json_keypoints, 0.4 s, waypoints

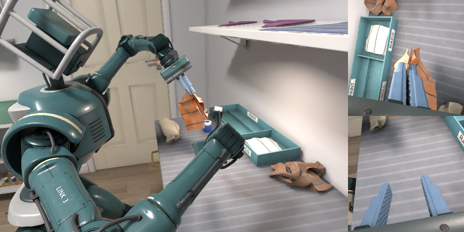R 460 -153 137, 6 79 -60, 100 0 9, 44. L 455 67 259, 47 -35 -81, -87 -1 -50, 3. Base. Camera 303 -709 498, 10 92 -39, 99 -13 -7
{"right": {"points": [453.7, -248.1, 209.1, 428.7, -152.6, 133.8, 492.0, -152.9, 139.4]}, "left": {"points": [398.8, 108.8, 355.9, 445.3, 66.7, 253.0, 465.1, 66.9, 264.4]}, "base": [0.0, 0.0, 0.000]}

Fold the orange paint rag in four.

{"right": {"points": [451.4, -244.9, 207.8, 425.9, -149.1, 133.1, 489.2, -149.4, 138.1]}, "left": {"points": [399.4, 113.8, 355.9, 441.8, 68.2, 252.6, 462.9, 66.7, 264.8]}}
